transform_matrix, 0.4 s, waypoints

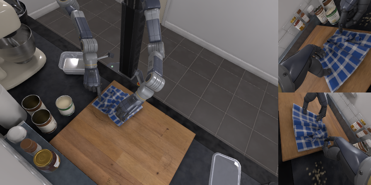R 564 249 942, 4 3 -100, 71 71 5, 0, tips 33 78 95, 29 110 121, 5 40 64, -10 38 59, -22 37 54. L 570 452 952, 1 -1 -100, -91 42 -1, 52, tips 16 -13 124, 21 -81 126, 4 -80 125, -13 -81 122, -28 -83 109. Camera 918 659 1754, -50 -23 -83, -57 81 12
right matrix: -0.707 0.707 0.035 0.564 0.707 0.706 0.031 0.249 -0.003 0.047 -0.999 0.942; gripper: 0.000; thumb: 0.033 0.078 0.095; index: 0.029 0.110 0.121; middle: 0.005 0.040 0.064; ring: -0.010 0.038 0.059; little: -0.022 0.037 0.054
left matrix: -0.423 -0.906 0.006 0.570 -0.906 0.423 -0.006 0.452 0.003 -0.008 -1.000 0.952; gripper: 0.052; thumb: 0.016 -0.013 0.124; index: 0.021 -0.081 0.126; middle: 0.004 -0.080 0.125; ring: -0.013 -0.081 0.122; little: -0.028 -0.083 0.109

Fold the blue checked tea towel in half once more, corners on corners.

right matrix: -0.707 0.707 0.037 0.563 0.708 0.706 0.031 0.249 -0.004 0.048 -0.999 0.937; middle: 0.005 0.041 0.064
left matrix: -0.425 -0.905 0.006 0.570 -0.905 0.425 -0.005 0.452 0.002 -0.008 -1.000 0.945; gripper: 0.053; thumb: 0.015 -0.013 0.124; little: -0.028 -0.082 0.110
